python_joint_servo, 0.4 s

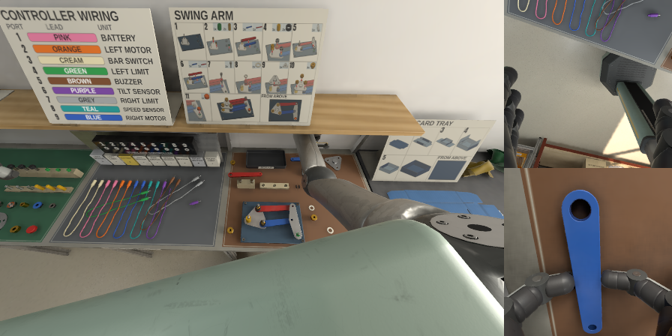R joints 40 4 16 47 68 -82 108, 597 -413 800, -1 -1 -100, -98 18 0, 22, tips 0 -21 128, 23 102 129, 0 19 130, -23 101 131. L joints 9 139 6 117 -77 50 -149, 361 428 1302, 0 0 -100, 0 -100 0, 126, tips 0 76 145, 23 -74 147, 0 -74 147, -23 -74 147. Torso joints 822. Base. Head -13 56. Camera 124 -15 1536, 54 -13 -83, -22 -97 0
right.servo_j([0.700, 0.070, 0.284, 0.822, 1.190, -1.424, 1.877])
right.gripper.move(0.022)
right.move_thumb(0.000, -0.021, 0.128)
right.move_index(0.023, 0.102, 0.129)
right.move_middle(0.000, 0.019, 0.130)
right.move_ring(-0.023, 0.101, 0.131)
left.servo_j([0.164, 2.424, 0.096, 2.048, -1.349, 0.869, -2.592])
left.gripper.move(0.126)
left.move_thumb(0.000, 0.076, 0.145)
left.move_index(0.023, -0.074, 0.147)
left.move_middle(0.000, -0.074, 0.147)
left.move_ring(-0.023, -0.074, 0.147)
torso.move(0.822)
base.move(0.000, 0.000, 0.000)
head.move(-0.227, 0.976)

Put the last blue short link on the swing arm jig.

right.servo_j([0.699, 0.070, 0.285, 0.823, 1.189, -1.422, 1.877])
right.gripper.move(0.003)
right.move_thumb(0.000, -0.009, 0.122)
right.move_index(0.023, 0.097, 0.134)
right.move_middle(0.000, -0.003, 0.118)
right.move_ring(-0.023, 0.097, 0.134)
head.move(-0.225, 0.976)
